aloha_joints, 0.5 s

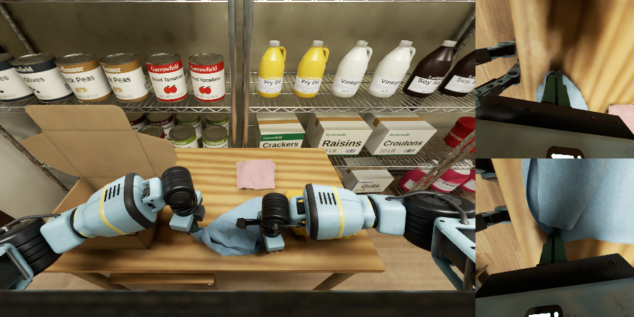R joints 71 28 -98 105 -120 77 -18, 347 -93 814, 1 1 -100, 98 17 1, 2. L joints 58 34 -68 113 57 -98 149, 369 138 887, 0 -1 -100, 98 -18 0, 2. Torso joints 510. Base. Head 0 44. Camera 106 0 1439, 72 0 -69, 0 -100 0
[1.004, 0.599, -1.184, 1.966, 0.998, -1.710, 2.598, 0.02, 1.245, 0.496, -1.706, 1.841, -2.103, 1.345, -0.309, 0.02, 0.510, 0.000, 0.000, 0.000, 0.001, 0.768]

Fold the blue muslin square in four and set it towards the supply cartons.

[1.007, 0.603, -1.180, 1.974, 1.001, -1.715, 2.601, 0.03, 1.262, 0.502, -1.697, 1.867, -2.092, 1.368, -0.294, 0.04, 0.510, 0.000, 0.000, 0.000, 0.001, 0.767]
